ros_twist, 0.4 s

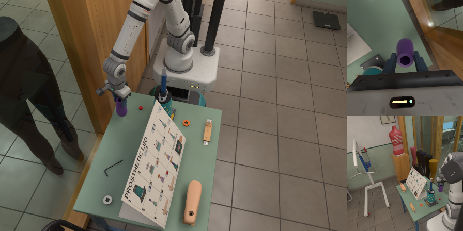R 429 -210 136, 0 -1 -100, -46 -89 1, 41. Base. Camera 1109 108 1105, -56 -5 -82, -19 98 6

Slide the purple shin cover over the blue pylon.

twist: {linear: {x: -0.003, y: 0.065, z: 0.243}, angular: {x: 0.01, y: 0.01, z: 0.15}}
gripper: {position: 0.036}
cmd_vel: {linear: {x: 0.000, y: 0.000}, angular: {z: 0.000}}
